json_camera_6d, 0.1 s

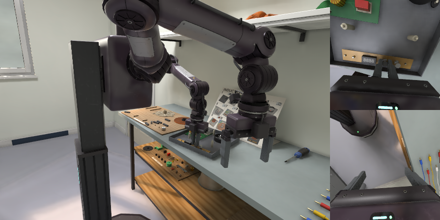R 209 128 498, -2 96 27, 97 -5 25, 110. L 157 171 991, -2 96 27, 76 20 -62, 14. Base. Camera 466, 2 -96 -27
{"right": {"position": [0.209, 0.128, 0.498], "rotation": [-0.253, -0.265, 0.931, 0.967, -0.049, 0.249], "gripper": 0.110}, "left": {"position": [0.157, 0.171, 0.991], "rotation": [0.653, -0.193, 0.732, 0.757, 0.196, -0.624], "gripper": 0.014}, "base": [0.000, 0.000, 0.000]}

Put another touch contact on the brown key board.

{"right": {"position": [0.209, 0.128, 0.498], "rotation": [-0.253, -0.265, 0.930, 0.967, -0.048, 0.249], "gripper": 0.110}, "left": {"position": [0.157, 0.172, 0.991], "rotation": [0.653, -0.192, 0.733, 0.757, 0.196, -0.623], "gripper": 0.029}, "base": [0.000, 0.000, 0.000]}
